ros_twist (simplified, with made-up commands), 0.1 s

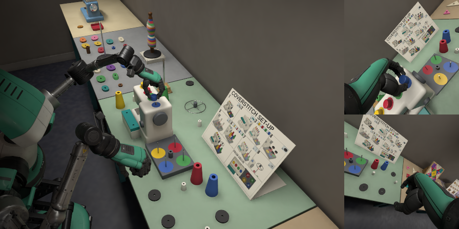R 558 -260 326, 1 0 -100, 100 0 1, 29, tips 15 16 124, 15 77 125, 7 43 74, -10 40 66, -21 39 60. L 657 189 292, -1 0 -100, -100 4 1, 22, tips 15 -29 124, 23 -66 125, 6 -66 125, -10 -43 56, -22 -42 51. Base. Camera 587 -825 1008, 12 77 -63, 99 -15 0

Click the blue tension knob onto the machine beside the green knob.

right_twist: {linear: {x: 0.000, y: 0.000, z: 0.000}, angular: {x: 0.00, y: 0.00, z: 0.00}}
right_gripper: {position: 0.029}
right_thumb: {thumb_x: 0.000, thumb_y: 0.000, thumb_z: 0.000}
right_index: {index_x: 0.000, index_y: 0.000, index_z: 0.000}
right_middle: {middle_x: 0.000, middle_y: 0.000, middle_z: 0.000}
right_ring: {ring_x: 0.000, ring_y: 0.000, ring_z: 0.000}
right_little: {little_x: 0.000, little_y: 0.000, little_z: 0.000}
left_twist: {linear: {x: 0.027, y: 0.055, z: 0.012}, angular: {x: -0.04, y: 0.00, z: 0.13}}
left_gripper: {position: 0.007}
left_thumb: {thumb_x: 0.000, thumb_y: 0.000, thumb_z: 0.000}
left_index: {index_x: 0.000, index_y: 0.000, index_z: 0.000}
left_middle: {middle_x: 0.000, middle_y: 0.000, middle_z: 0.000}
left_ring: {ring_x: 0.000, ring_y: 0.000, ring_z: 0.000}
left_little: {little_x: 0.000, little_y: 0.000, little_z: 0.000}
cmd_vel: {linear: {x: 0.000, y: 0.000}, angular: {z: 0.00}}
